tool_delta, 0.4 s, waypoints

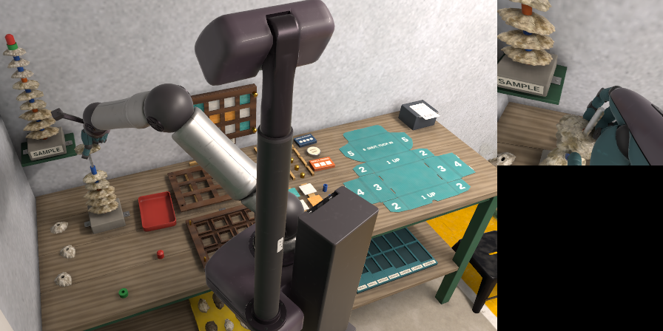R -492 843 1083, -35 94 -5, -15 0 99, 29, tips 16 17 108, 16 77 109, 6 45 64, -10 42 57, -22 42 52. Base. Camera 1152, 0 64 77, 100 -1 0

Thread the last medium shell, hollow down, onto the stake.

R474500567500501501486t500511497i501490497m500500500r500500500l500500500
